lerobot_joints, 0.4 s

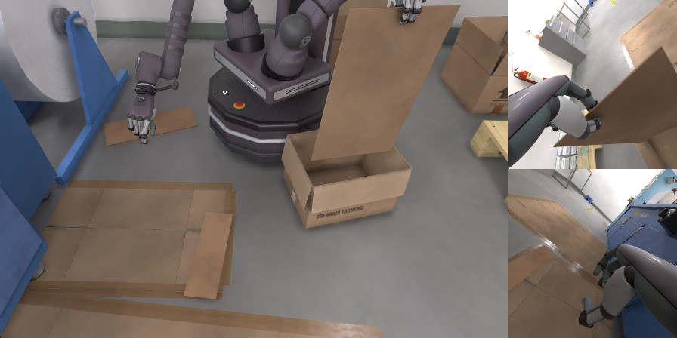R joints -46 62 -24 100 -46 -27 30, 637 183 343, 18 18 -97, 55 80 25, 27, tips 15 12 122, 15 72 122, 6 35 80, -9 32 71, -22 32 63. L joints 7 -51 -22 98 113 -85 -164, 50 588 756, -23 9 -97, -31 -95 -2, 0, tips 16 -34 139, 23 -47 139, 10 -47 141, -9 -36 57, -23 -36 52. Torso joints 8. Camera 822 1099 1081, -39 -59 -71, -84 55 0
{"right_j1.pos": -46.0, "right_j2.pos": 61.7, "right_j3.pos": -24.2, "right_j4.pos": 100.4, "right_j5.pos": -46.2, "right_j6.pos": -27.0, "right_j7.pos": 29.7, "right_grip.pos": 23, "right_thumb_x.pos": 15.4, "right_thumb_y.pos": 11.8, "right_thumb_z.pos": 121.6, "right_index_x.pos": 15.3, "right_index_y.pos": 72.2, "right_index_z.pos": 122.5, "right_middle_x.pos": 6.2, "right_middle_y.pos": 35.0, "right_middle_z.pos": 80.3, "right_ring_x.pos": -9.0, "right_ring_y.pos": 32.1, "right_ring_z.pos": 70.6, "right_little_x.pos": -22.3, "right_little_y.pos": 31.6, "right_little_z.pos": 63.0, "left_j1.pos": 6.9, "left_j2.pos": -51.4, "left_j3.pos": -22.1, "left_j4.pos": 97.9, "left_j5.pos": 112.7, "left_j6.pos": -85.3, "left_j7.pos": -163.6, "left_grip.pos": 0, "left_thumb_x.pos": 15.5, "left_thumb_y.pos": -34.5, "left_thumb_z.pos": 139.3, "left_index_x.pos": 23.5, "left_index_y.pos": -47.0, "left_index_z.pos": 139.4, "left_middle_x.pos": 9.7, "left_middle_y.pos": -47.4, "left_middle_z.pos": 140.9, "left_ring_x.pos": -8.9, "left_ring_y.pos": -36.4, "left_ring_z.pos": 57.4, "left_little_x.pos": -23.1, "left_little_y.pos": -35.7, "left_little_z.pos": 51.8, "t1.pos": 8.3}

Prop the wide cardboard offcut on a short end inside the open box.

{"right_j1.pos": -46.0, "right_j2.pos": 61.6, "right_j3.pos": -24.2, "right_j4.pos": 100.5, "right_j5.pos": -46.2, "right_j6.pos": -27.0, "right_j7.pos": 29.7, "right_grip.pos": 23, "right_thumb_x.pos": 15.4, "right_thumb_y.pos": 11.8, "right_thumb_z.pos": 121.5, "right_index_x.pos": 15.1, "right_index_y.pos": 71.5, "right_index_z.pos": 122.3, "right_middle_x.pos": 6.2, "right_middle_y.pos": 35.0, "right_middle_z.pos": 80.4, "right_ring_x.pos": -9.0, "right_ring_y.pos": 32.3, "right_ring_z.pos": 70.1, "right_little_x.pos": -22.2, "right_little_y.pos": 31.8, "right_little_z.pos": 62.5, "left_j1.pos": 7.3, "left_j2.pos": -57.2, "left_j3.pos": -27.3, "left_j4.pos": 110.9, "left_j5.pos": 108.3, "left_j6.pos": -77.0, "left_j7.pos": -155.7, "left_grip.pos": 0, "left_thumb_x.pos": 15.4, "left_thumb_y.pos": -65.1, "left_thumb_z.pos": 126.1, "left_index_x.pos": 20.3, "left_index_y.pos": -34.9, "left_index_z.pos": 134.1, "left_middle_x.pos": 4.7, "left_middle_y.pos": -31.2, "left_middle_z.pos": 131.5, "left_ring_x.pos": -8.9, "left_ring_y.pos": -36.5, "left_ring_z.pos": 57.4, "left_little_x.pos": -23.1, "left_little_y.pos": -35.8, "left_little_z.pos": 51.8, "t1.pos": 8.0}
